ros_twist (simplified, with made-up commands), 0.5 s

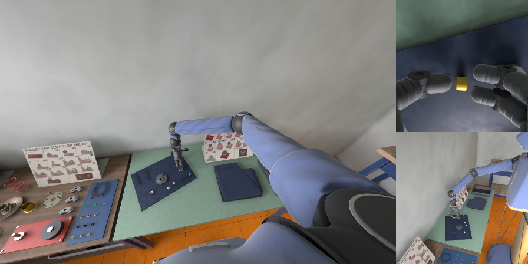R 766 -57 800, -1 -1 -100, -100 4 1, 24, tips 0 -24 158, 15 22 160, -15 23 160. Base. Camera 138 -29 1734, 69 -21 -69, -29 -96 0

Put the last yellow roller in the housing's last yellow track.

twist: {linear: {x: 0.000, y: 0.000, z: 0.000}, angular: {x: 0.00, y: 0.00, z: 0.00}}
gripper: {position: 0.016}
thumb: {thumb_x: 0.000, thumb_y: 0.006, thumb_z: 0.000}
index: {index_x: 0.000, index_y: -0.010, index_z: 0.000}
middle: {middle_x: 0.000, middle_y: -0.011, middle_z: -0.001}
cmd_vel: {linear: {x: 0.000, y: 0.000}, angular: {z: 0.000}}
